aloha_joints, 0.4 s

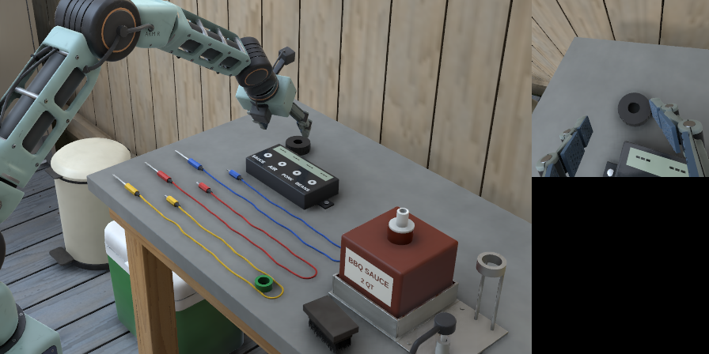R joints 2 47 -2 76 -143 -22 -47, 803 1 72, 63 15 -76, 23 -97 -1, 80. Torso joints 278. Base. Camera -431 -840 879, 69 50 -53, 58 -81 0
[0.043, 0.829, -0.043, 1.326, -2.492, -0.379, -0.829, 0.58, 0.278, 0.000, 0.000, 0.000]

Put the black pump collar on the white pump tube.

[0.028, 0.847, -0.069, 1.306, -2.485, -0.385, -0.818, 0.58, 0.278, 0.000, 0.000, 0.000]
